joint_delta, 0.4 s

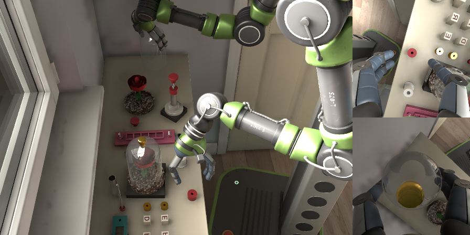R joints -3 13 89 -35 -75 -155, 574 -295 881, -16 -30 -94, -88 47 0, 95, tips 0 -55 145, 12 56 147, -12 56 147. L joints -17 -30 123 -40 -76 -137, 291 259 832, -15 27 -95, 88 48 0, 71, tips 0 45 145, 12 -44 147, -12 -44 147. Torso joints 668. Base. Camera 181 893 1795, 16 -65 -74, -97 -24 -1

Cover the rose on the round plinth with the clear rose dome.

R423529598496374449485t500511501i500489501m500489501 L500500500500500500501t500500500i500500500m500500500 B500500500
